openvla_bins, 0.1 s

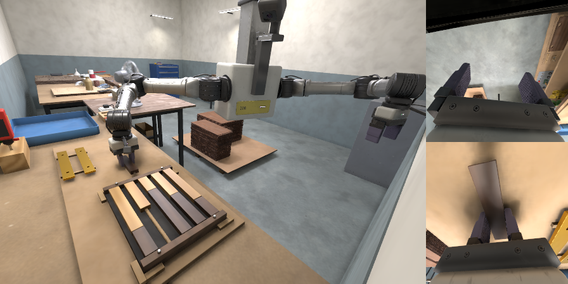R -353 77 777, -5 91 41, -75 24 -61, 29. L 591 -19 666, -5 91 41, -92 12 -37, 94. Base. Camera 436, 5 -91 -41

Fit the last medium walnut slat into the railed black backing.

128 123 126 128 128 128 1 128 128 128 128 128 128 255 128 128 128
